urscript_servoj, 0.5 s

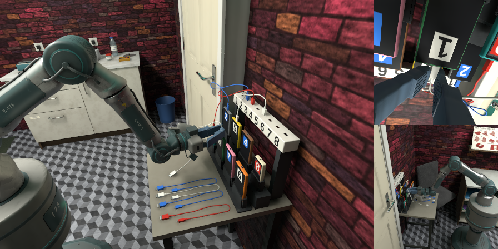R joints 1 54 104 -12 -70 5, 807 41 914, 98 19 3, -19 98 1, 12. Torso joints 104. Base. Camera 559 -602 1360, 15 84 -52, 97 -22 -6
servoj([0.0104, 0.9375, 1.8096, -0.2135, -1.2226, 0.0875])
rq_move(222)
set_torso([0.104])
set_base([0.000, 0.000, 0.0000])

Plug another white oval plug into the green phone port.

servoj([0.0178, 0.9057, 1.8960, -0.2177, -1.2740, 0.0777])
rq_move(198)
set_base([0.000, 0.000, 0.0002])
